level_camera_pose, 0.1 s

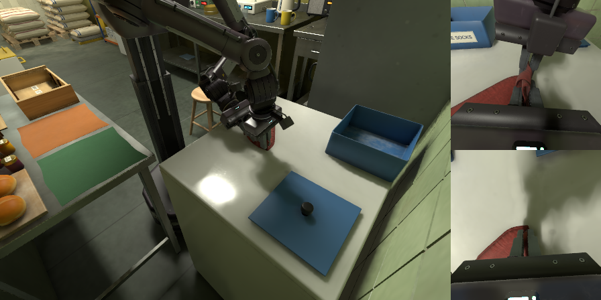R 110 452 528, 16 98 13, -74 21 -64, 7. L 82 447 561, 59 45 -67, -77 8 -63, 10. Base. Camera 478, -3 67 74, 100 4 0
R528613382516598513426521436007 L521612390559545433423508437010 B500500500

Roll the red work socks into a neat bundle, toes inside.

R528613382516598514426521436028 L520612390559545433423508437005
